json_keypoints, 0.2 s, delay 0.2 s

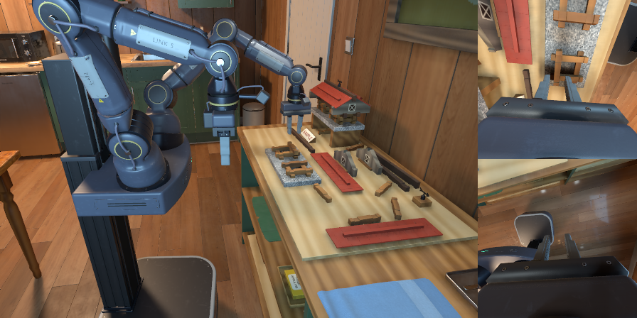R 320 -329 283, 0 0 -100, 0 -100 0, 29. L 582 199 137, 0 0 -100, -99 -14 0, 29. Base. Camera 345 -1008 610, 1 90 -44, 100 -2 -1
{"right": {"points": [320.2, -329.8, 402.6, 320.3, -304.9, 282.7, 320.4, -354.0, 282.6]}, "left": {"points": [581.8, 199.1, 256.8, 557.7, 195.5, 136.8, 606.4, 202.3, 136.8]}, "base": [0.0, 0.0, 0.000]}

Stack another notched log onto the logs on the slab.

{"right": {"points": [319.6, -329.4, 402.9, 319.7, -304.6, 282.9, 319.9, -353.7, 282.8]}, "left": {"points": [581.1, 199.1, 256.7, 556.9, 195.5, 136.7, 605.5, 202.2, 136.7]}, "base": [2.3, -1.9, 0.013]}
